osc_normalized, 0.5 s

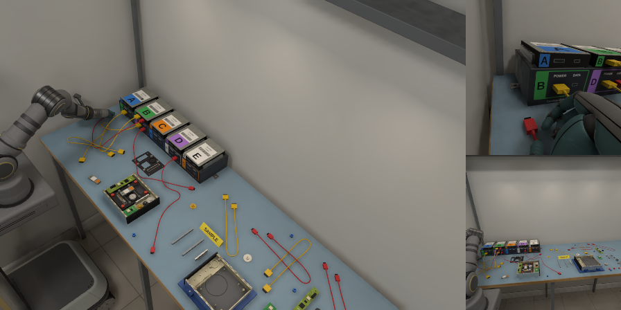R 580 241 10, 45 44 -78, 75 -66 6, 9, tips 15 24 91, 15 55 92, 5 36 62. Base. Camera -26 -1078 1203, 54 45 -72, 71 -70 10

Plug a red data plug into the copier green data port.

[0.013, 0.009, -0.051, 0.000, 0.000, 0.000, 0.77, 0.000, 0.000, 0.000, 0.000, 0.000, 0.000, 0.000, 0.000, 0.000, 0.000, 0.000, 0.000]
